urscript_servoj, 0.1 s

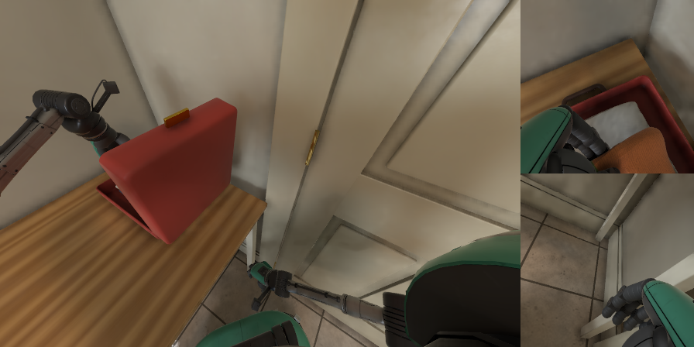R joints 10 24 -56 67 -4 -19 44, 312 -102 431, -12 4 -99, 92 39 -9, 59, tips 15 10 124, 21 84 126, 4 84 125, -13 85 121, -27 86 109. L joints 69 32 -45 71 54 -88 77, 644 188 903, -12 -56 -82, -66 -57 49, 0, tips 15 -40 123, 17 -55 125, 4 -54 125, -12 -49 122, -27 -50 109. Torso joints 227. Base. Head -17 38. Camera 144 -26 1279, 66 -23 -72, -29 -96 4
servoj([0.1715, 0.4271, -0.9748, 1.1717, -0.0636, -0.3384, 0.7606]) # right
rq_move(97) # right
set_thumb([0.015, 0.010, 0.124]) # right
set_index([0.021, 0.084, 0.126]) # right
set_middle([0.004, 0.084, 0.125]) # right
set_ring([-0.013, 0.085, 0.121]) # right
set_little([-0.027, 0.086, 0.109]) # right
servoj([1.1982, 0.5540, -0.7807, 1.2459, 0.9493, -1.5336, 1.3358]) # left
rq_move(255) # left
set_thumb([0.015, -0.040, 0.123]) # left
set_index([0.017, -0.055, 0.125]) # left
set_middle([0.004, -0.054, 0.125]) # left
set_ring([-0.012, -0.049, 0.122]) # left
set_little([-0.027, -0.050, 0.109]) # left
set_torso([0.227])
set_base([0.000, 0.000, 0.0000])
set_head([-0.3010, 0.6599])

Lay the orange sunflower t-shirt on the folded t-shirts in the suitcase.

rq_move(96) # right
set_thumb([0.015, 0.009, 0.124]) # right
set_little([-0.027, 0.087, 0.109]) # right
servoj([1.1990, 0.5470, -0.7801, 1.2136, 0.9482, -1.5166, 1.3182]) # left
set_thumb([0.019, -0.072, 0.107]) # left
set_index([0.020, -0.036, 0.116]) # left
set_middle([0.005, -0.045, 0.121]) # left
set_ring([-0.013, -0.049, 0.122]) # left
set_head([-0.2984, 0.6613])
